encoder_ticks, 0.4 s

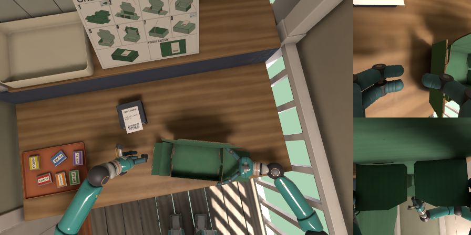R joints 59 54 -42 80 -49 53 8, 554 -99 48, 9 92 -37, -100 10 0, 126, tips 0 -89 137, 12 87 138, -12 88 138. L joints 70 74 -44 89 -78 63 -65, 599 265 104, 28 -49 -82, -7 -87 49, 24, tips 0 22 129, 12 -19 130, -12 -19 130. Torso joints 419. Base. Camera 624 115 1089, 14 -1 -99, 0 -100 1
2719,2664,1568,2964,1493,2657,2142,126,0,-89,137,12,87,138,-12,88,138,2847,2886,1551,3055,1157,2759,1305,24,0,22,129,12,-19,130,-12,-19,130,419,0,0,2048

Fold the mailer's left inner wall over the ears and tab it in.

2719,2663,1567,2963,1493,2657,2142,126,0,-88,137,12,87,139,-12,87,139,2816,2888,1564,3048,1175,2728,1281,26,0,22,129,12,-21,131,-12,-21,131,419,0,0,2048
